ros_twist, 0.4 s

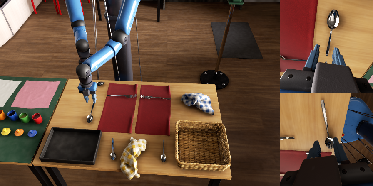R 355 -68 113, 0 0 -100, -93 -37 0, 35. L 569 23 112, 0 1 -100, 12 -99 -1, 36. Base. Camera 1445 548 1156, -68 -17 -72, -22 98 -3

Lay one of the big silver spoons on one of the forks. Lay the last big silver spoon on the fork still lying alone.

right_twist: {linear: {x: -0.004, y: -0.017, z: 0.004}, angular: {x: 0.00, y: 0.00, z: 0.01}}
right_gripper: {position: 0.035}
left_twist: {linear: {x: 0.012, y: -0.025, z: 0.002}, angular: {x: 0.00, y: 0.01, z: 0.11}}
left_gripper: {position: 0.036}
cmd_vel: {linear: {x: 0.000, y: 0.000}, angular: {z: 0.000}}
